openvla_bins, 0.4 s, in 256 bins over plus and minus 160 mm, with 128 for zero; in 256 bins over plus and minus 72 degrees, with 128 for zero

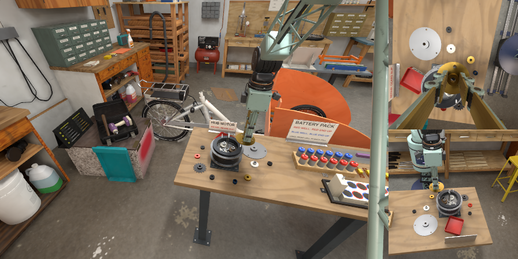R 248 24 816, -1 79 61, -21 60 -77, 29. Base. Camera 732, 0 -80 -60

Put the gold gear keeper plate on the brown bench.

185 191 129 128 128 128 0 128 128 128
